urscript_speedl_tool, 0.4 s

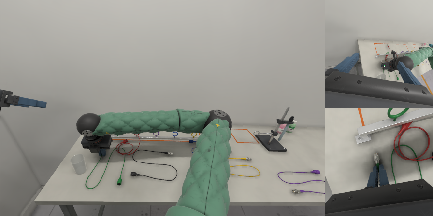R -255 540 494, 0 97 23, 100 0 1, 6. L -443 265 454, 48 56 68, 88 -25 -41, 110. Camera 554, 3 49 87, 100 -5 0

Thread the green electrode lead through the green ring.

speedl(in_tool([0.004, 0.002, -0.008, 0.00, 0.00, 0.00]), a=5) # right
rq_move(255) # right
speedl(in_tool([0.000, 0.000, 0.000, 0.00, 0.00, 0.00]), a=5) # left
rq_move(0) # left
